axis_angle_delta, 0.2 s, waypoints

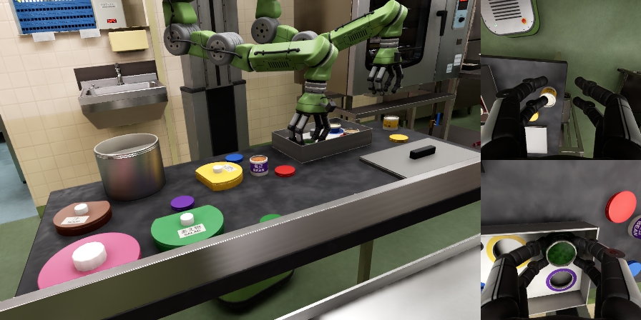R 500 -26 43, -2 -15 -99, -13 -98 15, 37, tips 19 -27 145, 18 26 146, -18 27 146, -18 -28 146. L 448 409 125, 0 0 -100, 14 99 0, 41, tips 19 29 146, 18 -28 146, -18 -29 146, -18 29 146. Base. Camera 1144 -657 376, -79 48 -39, 54 84 -7

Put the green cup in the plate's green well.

right position: 0.1 -0.2 1.6; rotation: -0.96 0.26 -0.04 0.4; gripper: 4.2; thumb: 0.0 -0.2 0.0; index: 0.0 0.4 0.1; middle: 0.0 0.5 0.1; ring: 0.0 -0.3 0.0
left position: 0.0 0.0 0.0; rotation: 0.99 0.15 -0.02 0.1; gripper: 4.1; thumb: 0.0 -0.1 0.0; index: 0.0 0.1 0.0; middle: 0.0 0.1 0.0; ring: 0.0 0.1 0.0
base: 0.0 0.0 0.0
